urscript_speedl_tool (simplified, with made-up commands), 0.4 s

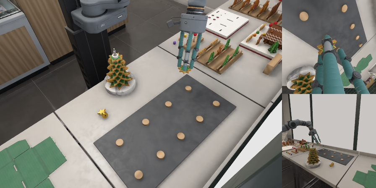R 167 549 607, -12 89 -44, 71 -23 -66, 42. Base. Camera 725, -3 77 64, 100 3 0

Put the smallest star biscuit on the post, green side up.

speedl(in_tool([-0.109, -0.110, -0.037, 0.28, -0.17, 0.64]), a=5)
rq_move(179)
set_base([0.000, 0.000, 0.000])
